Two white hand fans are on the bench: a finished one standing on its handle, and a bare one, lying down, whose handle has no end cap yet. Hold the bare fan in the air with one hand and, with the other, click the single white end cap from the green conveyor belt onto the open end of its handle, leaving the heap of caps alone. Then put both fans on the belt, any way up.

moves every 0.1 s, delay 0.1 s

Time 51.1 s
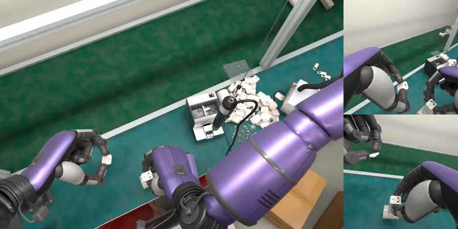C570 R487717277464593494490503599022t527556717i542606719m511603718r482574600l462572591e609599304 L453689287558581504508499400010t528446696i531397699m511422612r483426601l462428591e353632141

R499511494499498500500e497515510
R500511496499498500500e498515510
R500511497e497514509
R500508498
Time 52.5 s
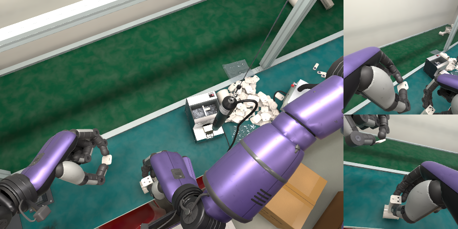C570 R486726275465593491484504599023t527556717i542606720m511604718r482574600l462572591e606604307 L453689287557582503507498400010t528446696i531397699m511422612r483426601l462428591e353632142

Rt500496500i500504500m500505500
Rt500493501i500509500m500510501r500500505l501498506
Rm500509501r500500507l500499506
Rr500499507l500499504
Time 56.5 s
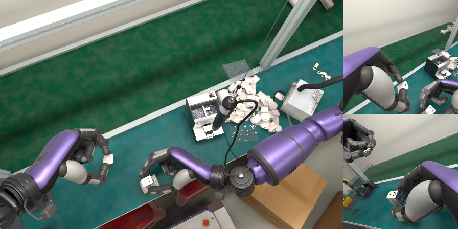C570 R484734274420544460456501590034t526552718i541612719m511613719r483570616l462568604e666692324 L454689287554584503509498400010t528446696i531397699m511422612r483426601l462428591e355628143

Rt500505500i500495500m500495500e502506499 L514501502500498508500
Rt500505500i500495500m500495500 L515502502499498510500
Rt500505498i500497499m500498499r500500499l501500500 L516503502499498510500
Rt501517494i499493497m499493496r500501495l501501497 L516502502500497510500
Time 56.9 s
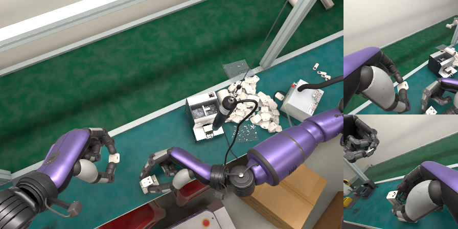C570 R484734274420544460456501590026t526555718i541607720m511608720r483570616l462568604e666694324 L459691289545589504513498401010t528446696i531397699m511422612r483426601l462428591e359619149

R500498499t503529490i498487495m499488494r500500495l501501495 L516503501500497511500e523472529
R501491499t503532489i498485495m499486494r500500495 L517502502500498511500e525472530
R501484500t503530490r500500495l501501496 L517503502499498510500e526474531
R500479505501503500500r500501495l501501496 L517503502499498510500e527476532
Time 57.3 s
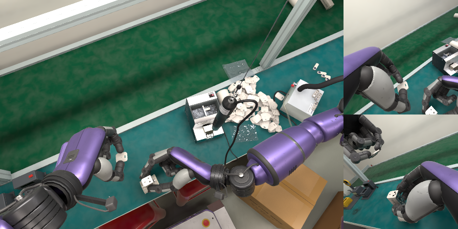C570 R484733274419543460456501590023t526558717i541607719m511607719r483570611l463569600e666694324 L464693290531595505517500401010t528446696i531397699m511422612r483426601l462428591e369607158

R499478511501506499500r500501495l501501496 L516504501500497510500
R498479518501509498500r500501495l500501496 L517505502500497510500
R496481523501511498500r499501495l500501496e484485506 L517505502500498509500
R495483525501512498500e481487506 L516507502500499508500
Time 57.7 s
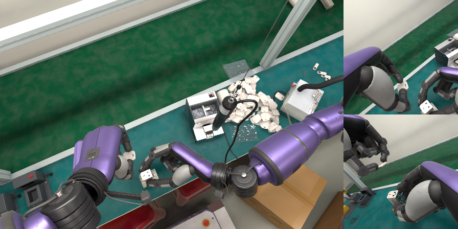C570 R484724280417545467464500593023t526558717i542606719m511607719r483571605l463571594e664688325 L470695291517598505522501402010t528446696i531397699m511422612r483426601l462428591e381595167

R496485524501512498500t504530490i497485495r499501496l500501496e484499505 L515508502500499506500
R497488518501509499500e487509502 L513509501
R498491512501507500500r500502497l500501498e490511501 L510508500
R498495505e493509499 L507507499
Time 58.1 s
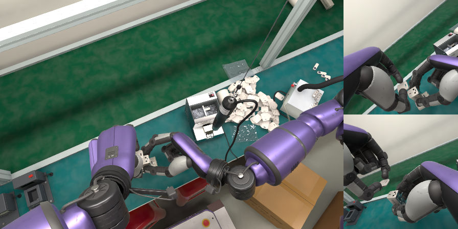C570 R483718291414548481479501598023t526558717i541607719m511607719r482572599l462572590e657685327 L476699293508600505523503403010t528446696i531397699m511422612r483426601l462428591e391589176

Rr500503499e498506499 L505504499
R500499499 L503501499
hold
L501499499
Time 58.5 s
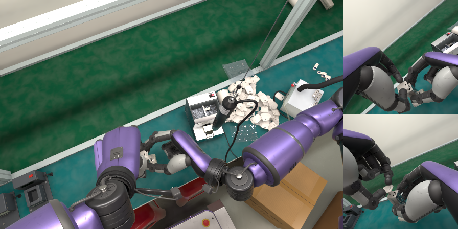C570 R482717293413547484482500598023t526558717i541607719m511607719r483575598l461573589e655687328 L478702293508600505523503403010t528446696i531397699m511422612r483426601l462428591e392589178

hold
hold
hold
L501503499t501494498i501508496
L503507500t501492498i502509496m500499499r499499498l501500499
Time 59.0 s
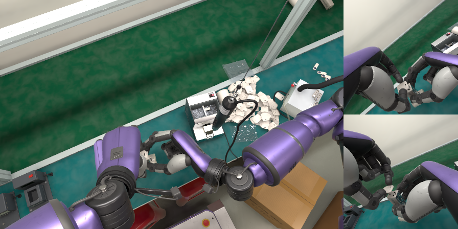C570 R482717293413547484482500598023t526558717i541607719m511607719r483575598l461573589e655687327 L478702293508600505523503403010t528446696i531397699m511422612r483426601l462428591e392589178

L503509500499500501500m500499498l500499498
L503507500t501491498i502510496r500499498
L503505499t501491497r500499498
L501504499
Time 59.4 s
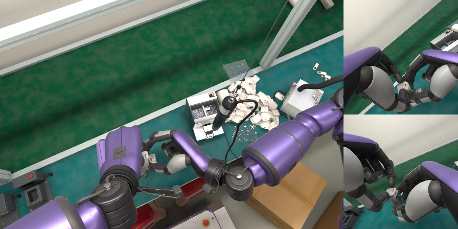C570 R482717293413547484482500598023t526558717i541607719m511607719r483575598l461573589e655687327 L479705294508600504523502403010t528446697i532398699m511421611r482425599l461427590e393590181

L500503499
L501503499
L501504498e501506510
L501507498
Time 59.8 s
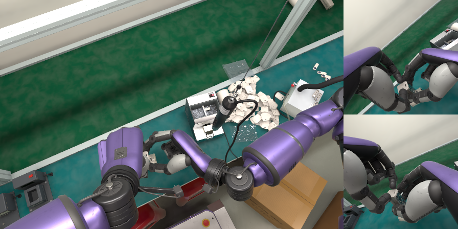C570 R482717293413547484482500598023t526558717i541607719m511607719r483575598l461573589e655687327 L479707294508600504523502403010t528446696i532398699m511421610r482425598l461427589e393590182

L501509499
L501511498
L501512498
L502512498
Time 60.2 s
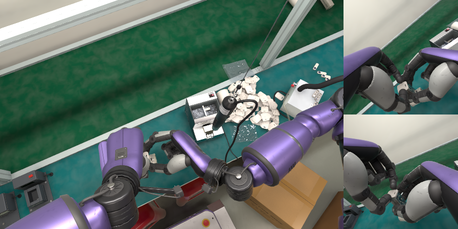C570 R482719293413548484483500598023t524558717i541606719m510607719r483575598l461573589e655687327 L479709294508600504523502403011t528447696i532398698m511421610r482425598l461427589e393591183

L502511498500500500500t500493499i500505498r499500500
L501511497t501494499i500504499m500501503r500501503l502501503
L501510497m500501505r500502505l502502504
Lm500501506r500502505l502502505
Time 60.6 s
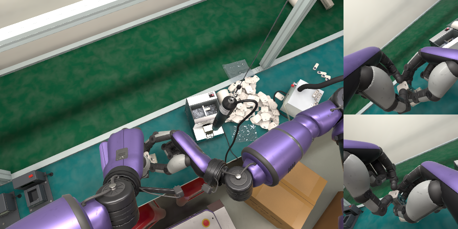C570 R482719293413548485483500598023t521558717i541606719m510608719r483575598l461573589e655688327 L479710294508600504523503403010t529446695i531398697m511422611r482425599l461427590e393591184

L501505498
L501502497m500501503r500501502
L501499497
L501498498e501504507
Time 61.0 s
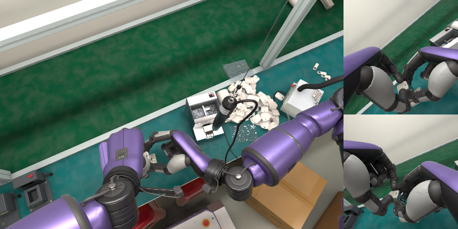C570 R482718293413547484482500598023t521558717i541606719m511608719r483575598l461573589e655687327 L479710294508600504523502403010t529447695i531398698m511423617r482427604l462429595e393591183

L501499498
L501501498
hold
hold
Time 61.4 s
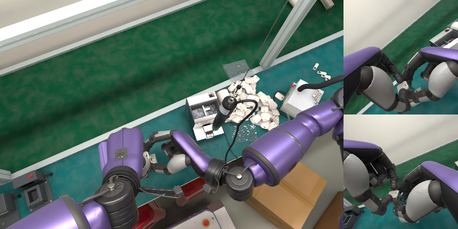C570 R482717293413547484482500598023t522558717i541606719m511607719r483575598l461573589e655687327 L479709294508600504523502403009t529446696i531398698m511424618r483428605l462429595e393590183

Rt507530490r499501499 Lt500497499i500503499
Lt500501500i500501500l500500501
Lt500502500i500498500l500500501
Lt500503500i500497500l501500500
Lt500505500i499495500l501500499
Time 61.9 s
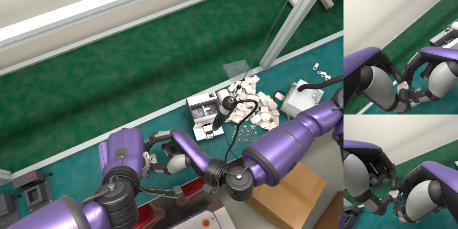C570 R482717293413547484482500598023t522558717i541606719m511607719r482575598l461573589e655687327 L479709294508600504523502403010t529446695i531397698m511424618r483428605l462429596e393590183

Lt499509502i498489500m500500503r500501503l501501502
Lt499512502i498488500m500502506l501502504
Lt499509501m500500509r500499506l501503505
Lt500499499i499495500m500500507r500499505l501502504
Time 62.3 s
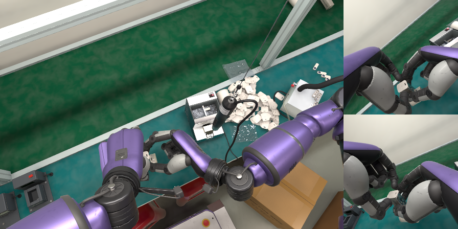C570 R482717293413547485482500598023t522558717i541606719m511607719r482575598l461573589e655687327 L479709293508600504523502403025t528456697i529386698m511425623r483429608l463431598e393590183

Lm500499505r500500504l501500503
L500496499500500499500t501495499i500498500r500501503l501500503
L497490498500500498500t501498500r500501503l500499502
L491491496501500494500m500500501l500499502
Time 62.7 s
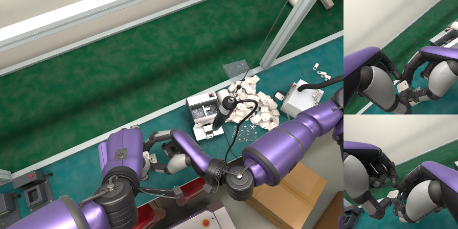C570 R482717293413547484482500598023t522558717i541606719m511607719r482575598l461573589e655687327 L479708293508600504523502403024t529453695i529382698m511424629r483429613l463432603e393591182

L485499495502500489500i500501500r500501502
L480508494502500484500
L477512494503501481500e447552473
L479514494503501480500i500501500e451554472
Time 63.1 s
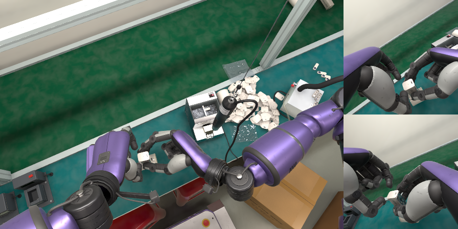C570 R482717293413547484482500598023t522558717i541606719m511607719r482575598l461573589e655687327 L473709292525597507523501403023t529453696i529382698m511424630r483430616l463431604e379600174

L484515494504500480500
L488518496504499481500
L492522497504499481500
Rt506530490i498486495 L496523497504499481500
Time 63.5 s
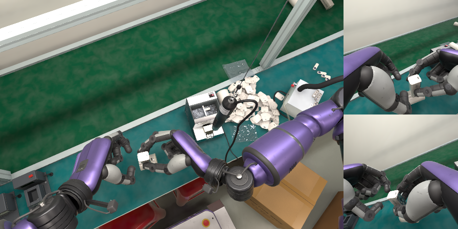C570 R482717293413547484482500598023t522558717i541606719m511607719r482575598l461573589e655687327 L468715291550586511522500402023t529453696i529383698m511424630r483430616l463431604e361621160

L497524497504499481500e479554490
L497524497504498481500e483553491
L498524498504498481500e486555494
L503523499504499483500e489551499
